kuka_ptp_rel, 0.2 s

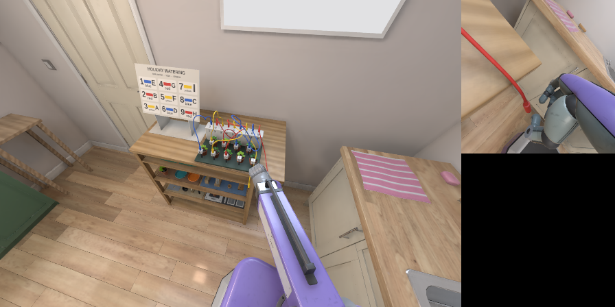R joints -33 76 32 -33 -84 104, 516 185 869, -5 3 -100, 41 -91 -5, 9, tips 18 29 104, 18 67 105, 6 37 87, -8 32 78, -18 32 70. Torso joints 700. Base. Head 25 48. Camera 27 206 1678, 61 29 -74, 43 -90 0

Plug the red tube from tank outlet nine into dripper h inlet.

PTP_REL {A1 0.17, A2 -0.63, A3 14.3, A4 0.31, A5 -0.01, A6 0.29}
GRIP(9.2)
